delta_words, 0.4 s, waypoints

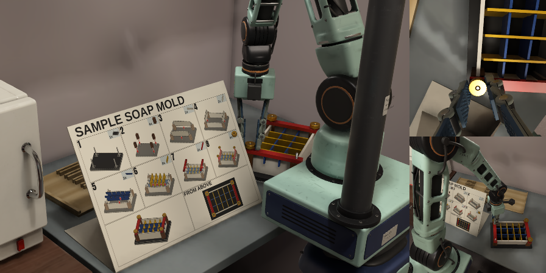R 135 694 1433, 0 100 0, 100 0 -6, 26. Base. Camera 796, 1 43 90, 100 -3 0

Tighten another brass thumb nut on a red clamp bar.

R right 0 cw 13 open 15 B500500500
